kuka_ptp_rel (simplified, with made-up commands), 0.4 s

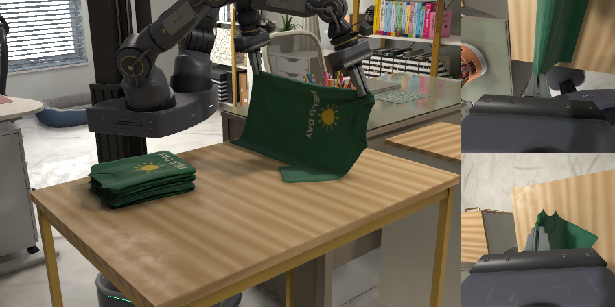R joints -13 58 -22 44 -4 57 35, 735 -198 223, 39 -3 -92, -50 -85 -18, 4. L joints -37 30 7 107 -31 65 32, 365 17 224, 9 16 -98, -49 -85 -18, 4. Torso joints 542. Base. Camera 958 -1603 531, -37 87 -32, 92 38 -3

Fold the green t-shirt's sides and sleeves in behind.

R: PTP_REL {A1 -2.82, A2 -1.57, A3 -0.68, A4 -1.44, A5 -0.40, A6 0.87, A7 2.77}
R: GRIP(0.0)
L: PTP_REL {A1 -0.47, A2 -4.02, A3 -0.10, A4 -2.45, A5 -0.29, A6 7.11, A7 -2.79}
L: GRIP(0.0)
